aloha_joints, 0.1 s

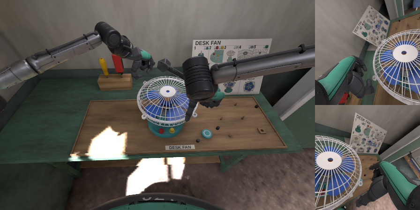R joints 107 40 -112 130 64 -99 133, 381 -136 1063, 0 0 -100, 73 -68 0, 71, tips 15 -11 123, 15 105 124, 6 43 74, -10 40 66, -22 39 59. L joints 75 37 -75 88 73 -58 6, 559 57 1059, 0 -1 -100, -72 70 -1, 14, tips 18 -26 107, 17 -68 108, 6 -43 74, -10 -40 66, -21 -39 59. Torso joints 372. Base. Head 0 49. Camera 88 0 1426, 64 0 -77, 0 -100 0
[1.311, 0.640, -1.309, 1.544, 1.278, -1.005, 0.111, 0.15, 0.018, -0.026, 0.107, 0.017, -0.068, 0.108, 0.006, -0.043, 0.074, -0.010, -0.040, 0.066, -0.021, -0.039, 0.059, 1.864, 0.702, -1.950, 2.273, 1.120, -1.724, 2.314, 0.74, 0.015, -0.011, 0.123, 0.015, 0.105, 0.124, 0.006, 0.043, 0.074, -0.010, 0.040, 0.066, -0.022, 0.039, 0.059, 0.372, 0.000, 0.000, 0.000, 0.000, 0.850]

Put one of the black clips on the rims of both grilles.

[1.304, 0.713, -1.303, 1.638, 1.247, -1.017, 0.188, 0.15, 0.018, -0.026, 0.107, 0.017, -0.068, 0.108, 0.006, -0.043, 0.074, -0.010, -0.040, 0.066, -0.021, -0.039, 0.058, 1.853, 0.766, -2.007, 2.322, 1.011, -1.648, 2.229, 0.56, 0.015, 0.004, 0.124, 0.015, 0.095, 0.125, 0.006, 0.043, 0.074, -0.010, 0.040, 0.066, -0.021, 0.039, 0.059, 0.372, 0.000, 0.000, 0.000, 0.001, 0.849]
